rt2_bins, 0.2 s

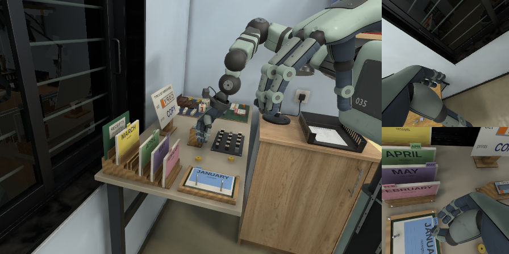R 482 -234 956, 15 54 -83, 34 -82 -47, 18, tips 13 24 105, 18 54 106, 3 54 105, -10 55 102. L 492 241 1245, 0 0 -100, -100 0 0, 81, tips 13 10 103, 18 -89 104, 3 -89 105, -11 -90 102. Base. Camera 661 472 1315, -17 -90 -40, -99 15 8

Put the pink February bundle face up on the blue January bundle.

0 138 128 136 107 122 147 199 128 128 128 128 128 128 128 128 128 128 128 128 128 128 128 128 128 128 0 128 128 128 128 128 128 128 128 128 128 128 128 128 128 128
